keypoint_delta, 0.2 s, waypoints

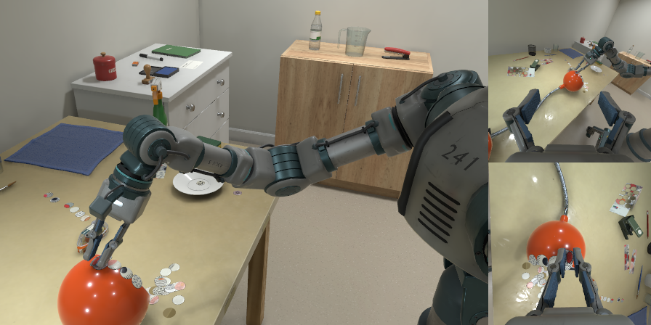R -236 497 554, -42 87 -26, -90 -37 22, 13. L -159 325 159, -37 22 90, 89 -19 41, 96. Base. Camera 685, 1 49 87, 100 -2 0

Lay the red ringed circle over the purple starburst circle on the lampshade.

R487497502531506492529514492 L500500500500500501500500501 B500501500
